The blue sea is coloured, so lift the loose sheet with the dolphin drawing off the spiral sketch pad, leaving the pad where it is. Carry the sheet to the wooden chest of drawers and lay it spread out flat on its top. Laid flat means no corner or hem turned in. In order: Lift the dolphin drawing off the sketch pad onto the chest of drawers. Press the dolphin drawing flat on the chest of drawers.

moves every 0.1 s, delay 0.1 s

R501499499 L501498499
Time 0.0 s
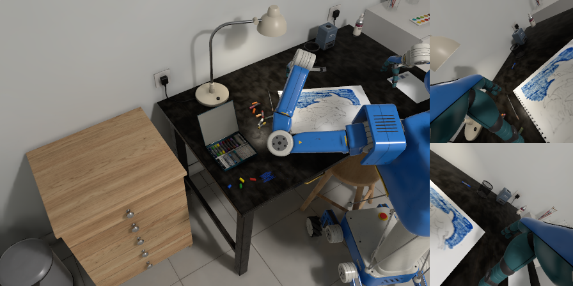C549 R693770580500600500490500599096t515488623i521606624m504606625e779735554 L580758560500600500510500401096t515512623i521394624m504394625e558762476

Lm500502500
Li498500500m500519499
Li496500500m500544485
Li495500500m501556462
Li496500500m502543456
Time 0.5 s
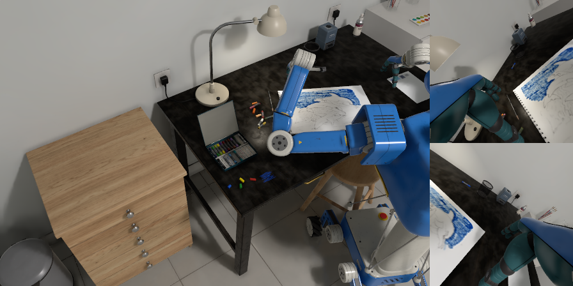C549 R693770580500600500490500599096t515488623i521606624m504606625e779735554 L580758560500600500510500401087t515512623i519395624m504426618e558762476

Lm502520467
Lm501505486
Lm500502493
Lm500500495
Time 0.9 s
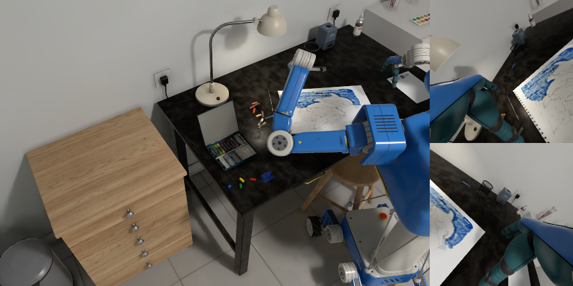C549 R693770580500600500490500599096t515488623i521606624m504606625e779735554 L580758560500600500510500401071t515512623i516395624m506457579e558762476

B498502500
B492507500
B483514499
B474521499
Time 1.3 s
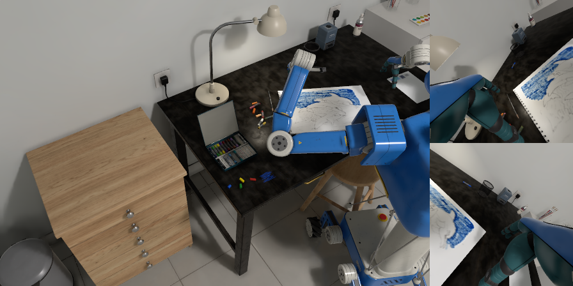C549 R692770579500600499490501599096t515488623i521606624m504606625e778735552 L579758558500600500510500401072t515512623i516395624m506456574e557762475

B466528499
B460533499
B454537498
B451540498
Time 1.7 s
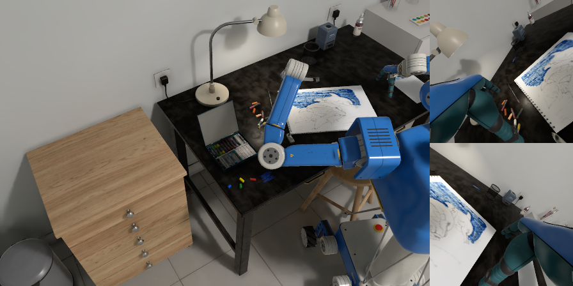C549 R682770562500600500490500600096t515488623i521606624m504606625e768735538 L569758542500600500510500400072t515512623i516395624m506456574e547762461

B448542498
B447543498
B446543498
B449542499
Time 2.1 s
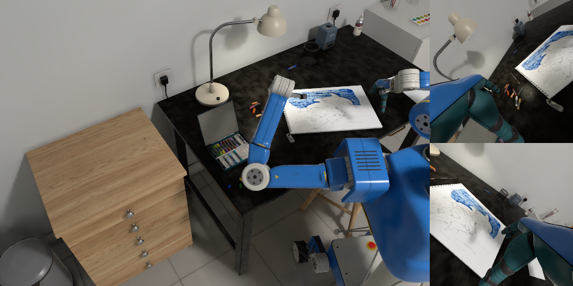C549 R667770538500600500491500600096t515488623i521606624m504606625e754735514 L554758519500600500509500400072t515512623i516395624m506456574e532762438

B452539499
B457535499
B464530499
B471525499
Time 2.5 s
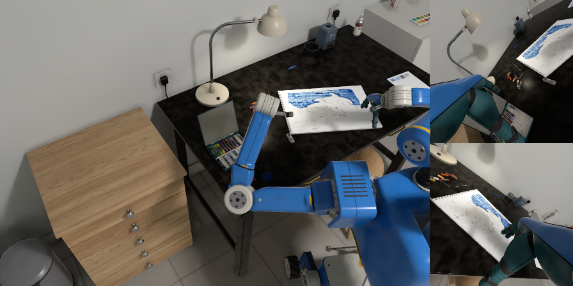C549 R652769517501600500491500600096t515488623i521606624m504606625e740735492 L539758498500600500509500400072t515512623i516395624m506456574e518762417

B479517499
B487510499
hold
hold
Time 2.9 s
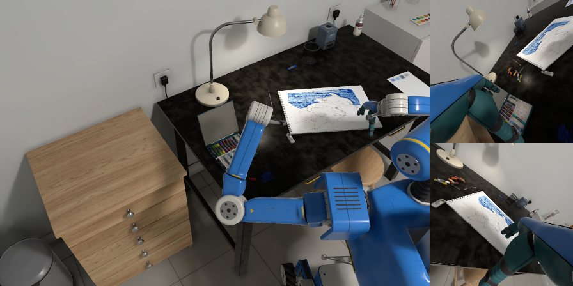C549 R647769508501600500491500600096t515488623i521606624m504606625e733735481 L534758489500600500509500400072t515512623i516395624m506456574e511762407

hold
hold
hold
hold
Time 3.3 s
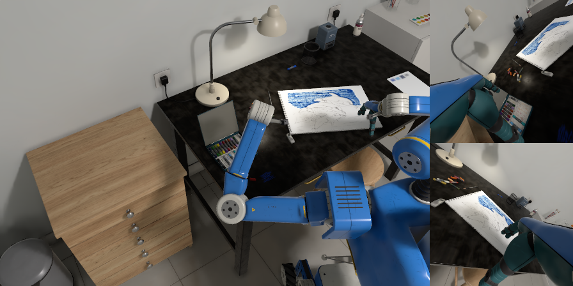C549 R648770509500600500491500600096t515488623i521606624m504606625e733735481 L535758490500600500509500400072t515512623i516395624m506456574e510762407

hold
hold
hold
hold
R502500501t500502501i500498501m500498500 L508499502t500498501i500504501
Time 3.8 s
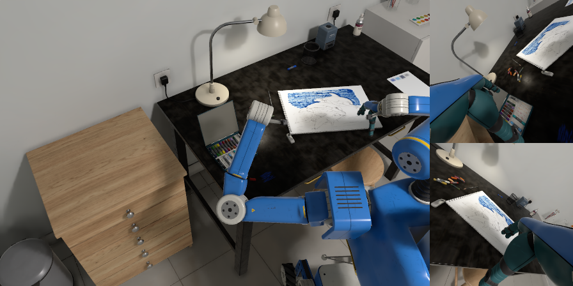C549 R648770509500600500491500600096t515488623i521606624m504606625e733735481 L534758490500600500509500400072t515512623i516395624m506456574e510762407

R503501503t500512501i500488501m500488500 L517499507t500488501i500517501
R505503506500500501500t500511501 L529499513501500500500
R506504508t500513500i500488500m500488500 L539499518t500488501i500513500
R507505510t500511500i500490500m500488500 L547500521502500500500t500492499i500506500
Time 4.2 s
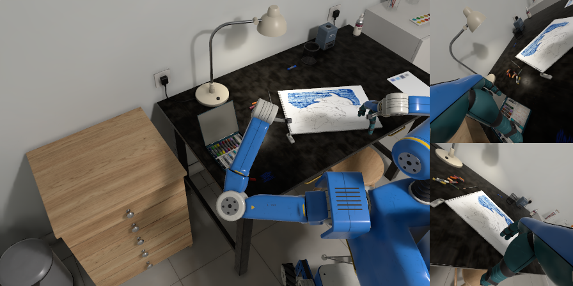C549 R648770510500600500491500600084t515497625i521595626m504597625e734735481 L540759493500600500509500400057t515505625i516409625m506456574e511761411

R508506512500500502500t500513500i500488500m500488500 L551500523t500494498i500507500
R509507515t500513500i500488500m500488500 L553500524502500500500t500491499
R511508517500500502500t500505500i500496500m500495500 L553500525t500497500
R511509518500500502500t500504500i500496500m500495500 L553500525502500500500t500487500i500513499m500500498
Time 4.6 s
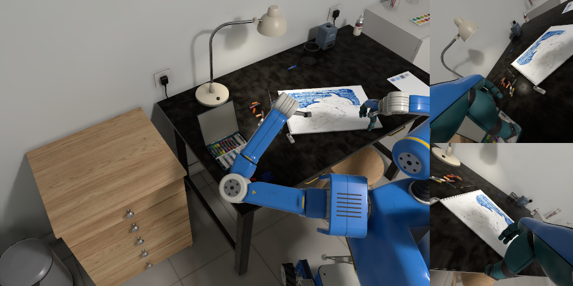C549 R651773515498600500491500600057t515511624i521582626m504583625e737737479 L558759502500600502509502400042t515494624i516417625m506456574e514757425

R512510519500500502500t500500499m500499500 L552500524t500497500i500503500m501500500e523493544
R512510520500500502500t500508499i500493499m500497499 L553500523502501500500t501487499i501511499m500500498e525491542
R512510520500500503500t500502500i500498500m500498500 L553500524502501500500t500501500i500494501m500500501
R511511519t500509499i500494499m500495499 L552501524502500500500t500501500
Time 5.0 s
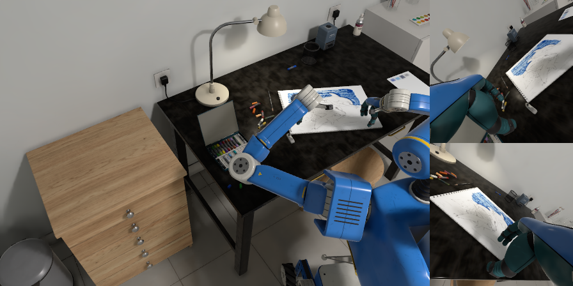C549 R655777523496600499491501600048t515515624i521578625m504579625e740739477 L579760512499600503509504400030t515486624i516425625m507456573e523754444

R511510520501500502500t500498500i500502500m500499500 L552501524502500500500
R511510520501500502500 L552501523503500500500
R512510520500500503500t500496501 L552502523504500500500
R511510519t500498501 L552505521507500501500
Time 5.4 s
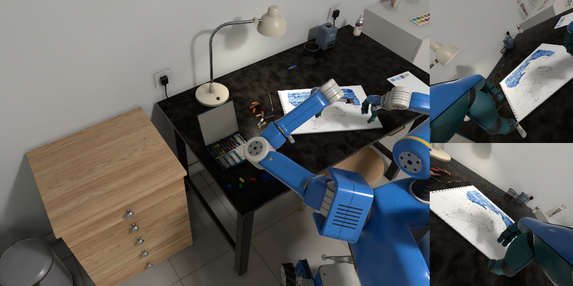C549 R659782531493600499491500600043t515518624i521576625m504577625e743742475 L600761522499600506509506401033t515486624i516420626m506456574e538754460

R511510519500500502500 L552509518510501502500
R510510519501500502500 L545514511514502503500
R511510520501500503500 L535518504517502503500
R511510520 L524521496520502504500
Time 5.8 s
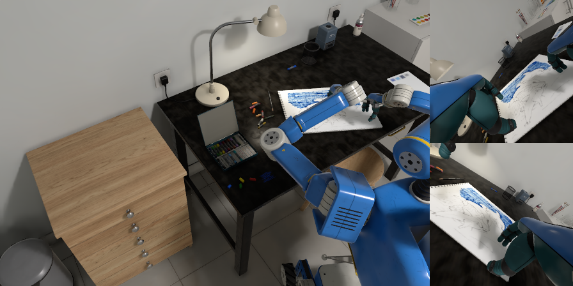C549 R663787539490599499491500600046t515516625i521577625m504577625e744745474 L619764530496598517508518402033t515486624i516419626m506456574e552755469

R510509520500501502500 L514521491520501504500e498516495
R509509519500501502500 L506521487519501504500
R510510519500500502500 L502521486519502504500e492523488
R510510518500500502500 L501522485519502504500
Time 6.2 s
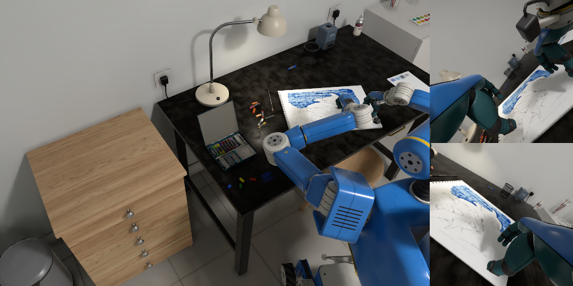C549 R667791548487599499492500600046t515516625i521577625m504577625e744747474 L627773529491590543504543410033t515486624i516419626m506456574e552761467

R509509517500500502500 L501523485519502504500
R508508516 L500522486519501504500
R507506514501500501500 L500522486519501505500
R506505511500500501500 L501521487518501504500
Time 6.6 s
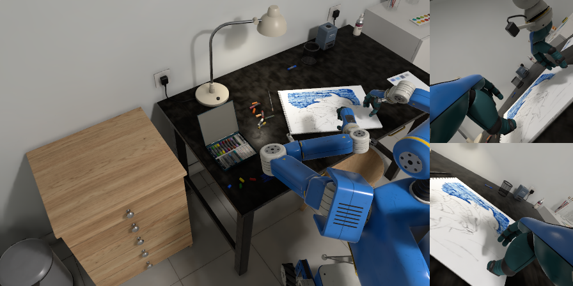C549 R671795555484599498491500600046t515516625i521577625m504577625e743750474 L627781525488576564499565424033t515486624i516419626m506456574e550771462

R505504509500500501500 L501518488516501504500e499514492
R504503507 L500514491513501503500e499509494
R502502505501500501500 L500509493509501502500
L500505496505501501500
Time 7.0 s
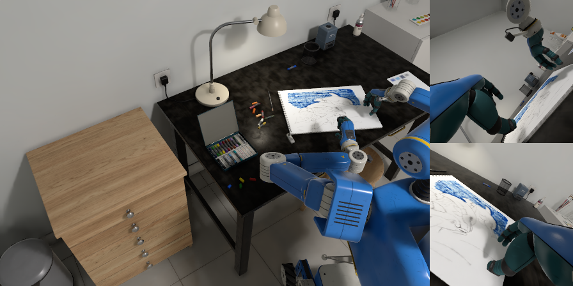C549 R673798559483599498491500600046t515516625i521577625m504577625e742751475 L627788521485559579494580440033t515486624i516419626m506456574e549777459

hold
R500498499
hold
hold
hold
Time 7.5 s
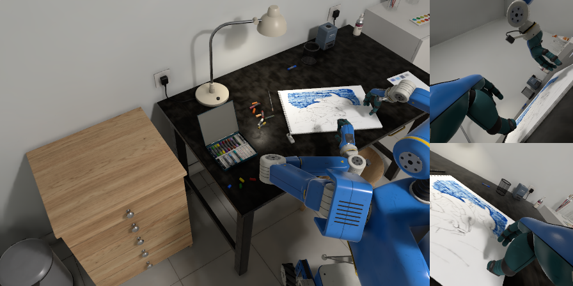C549 R674798560482598499491500600046t515516625i521577625m504577625e742751475 L627790520485555582493582443033t515486624i516419626m506456574e549778458

hold
R499497498 L499497498
R499496498
L499497499
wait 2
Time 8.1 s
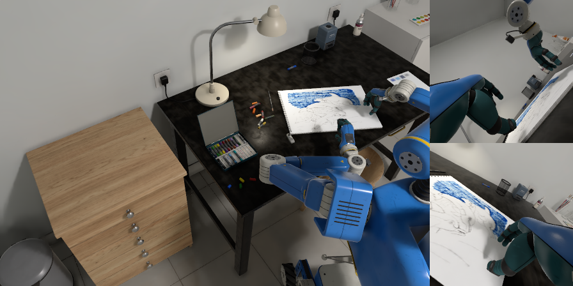C549 R673798560482598499491500600046t515516625i521577625m504577625e742751475 L627789520485555582493582443033t515486624i516419626m506456574e549778458

hold
R501507499 L500500499
R502514499 L500502500
R502519499 L500504502500500501500
R501516500 L500505503501500502500
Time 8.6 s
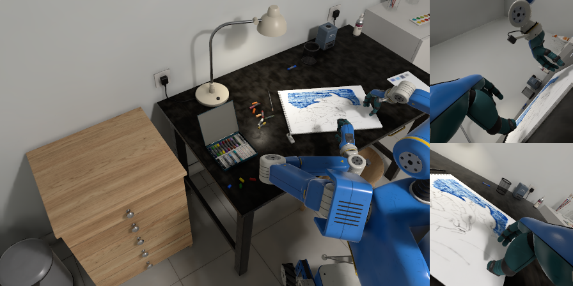C549 R674801560482598499491500600046t515516625i521577625m504577625e742752474 L627790520485555582493582443033t515486624i516419626m506456574e549778458

R500515499 L500506503501500502500
R497512499 L500506503501500502500
R491507498 L500506504
R486503497m500501501 L500506504501500502500
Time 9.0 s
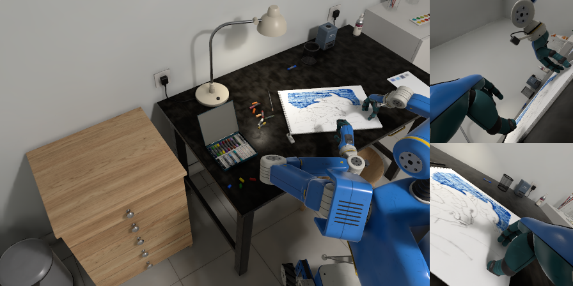C549 R674807560482598499491500600046t515516625i521577625m504577624e742755474 L627792522484554583491583444033t515486624i516419626m506456574e550779458

R481503497 L500507504
R480503497m500502502 L500508504501501502500
R480503497 L500507504
R480503496m501503502 L499506504500500502500e502498503
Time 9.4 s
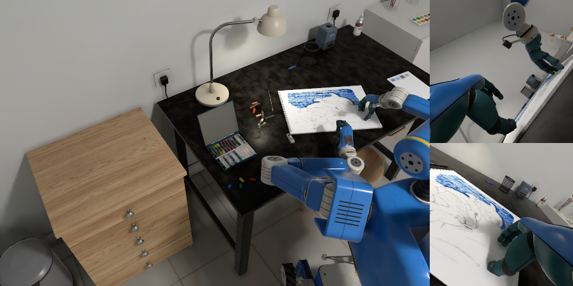C549 R669807560483599500492499600045t514516624i521577625m504576624e739756476 L628795523483553583489583445033t515486624i516419626m506456574e550779458

R480503497m501504502 L500504503500500501500
R482503497 L500503502
R488503498
Rm501504502 L499500500
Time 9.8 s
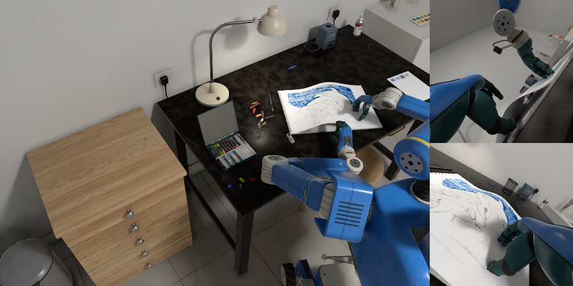C549 R662807559483598500492499600046t515516625i521577625m504577625e735756478 L628797525482552583487583446033t515486624i516419626m506456574e551779458

hold
Rm501504502
hold
hold
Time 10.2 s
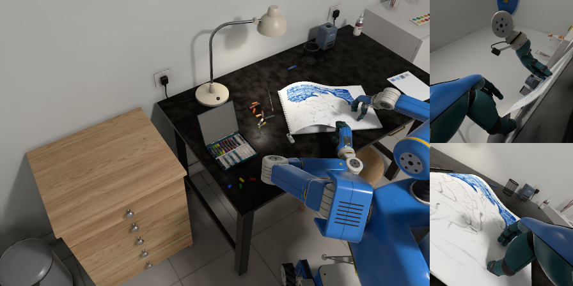C549 R661807559483598500492499600046t515516625i521577625m504577625e734756478 L628798525482552583487583446033t515486624i516419626m506456574e551779458

Rm500504502
L499500501
Rm500505502
hold
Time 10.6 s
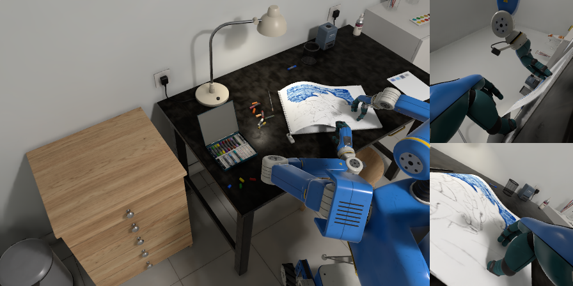C549 R661807559483598500492499600046t515516625i521577625m504577625e734756478 L628798525482552583487583446033t515486624i516419626m506456574e551779458

hold
hold
R494505498
R489505497
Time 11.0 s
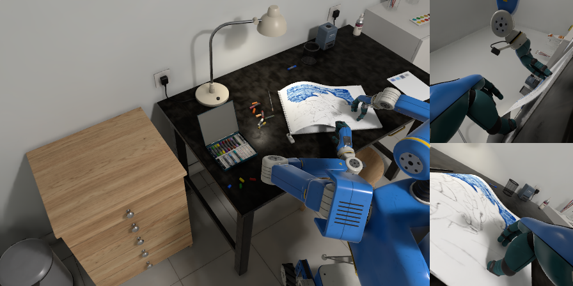C549 R661807559483598500492499600046t515516625i521577625m504577625e734756478 L628798525482552583487583446033t515486624i516419626m506456574e551779458

R485506497m500505501
R485506497
R489505497
R494505498
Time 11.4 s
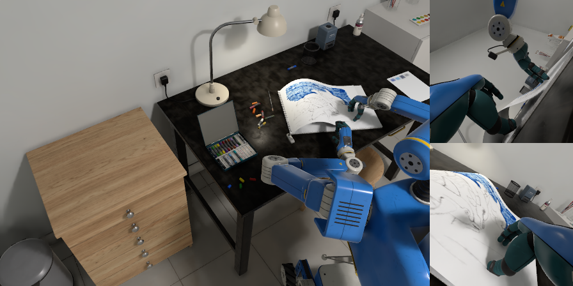C549 R656807558483598500492498600047t515516625i521577625m504580625e732757480 L628798525482552584487583446033t515486624i516419626m506456574e551779458

hold
Rm501502502
hold
Rm501501502 L499500504t500494501i500505500
L499500510501500500500
L498500517t500495500i500505500
